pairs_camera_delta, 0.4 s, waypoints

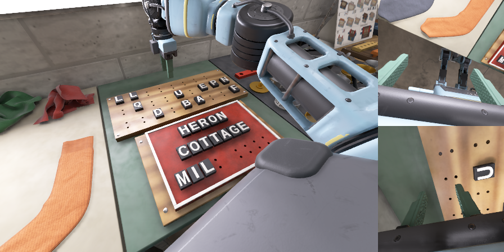R -83 -213 587, 1 66 75, 45 67 -59, 50. L -303 48 7, 0 67 74, 79 -46 41, 110. Base. Head -38 48. Camera 1171, 0 -67 -74

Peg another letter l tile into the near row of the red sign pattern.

R: position x=+0 y=+0 z=-1 rotation rx=+0.0 ry=+0.1 rz=+0.0 | L: position x=-1 y=+1 z=+0 rotation rx=+0.0 ry=+0.0 rz=+0.0 | base forward=+3 left=+63 turn_left=+0.0 | head pan=+0.1 tilt=+0.0
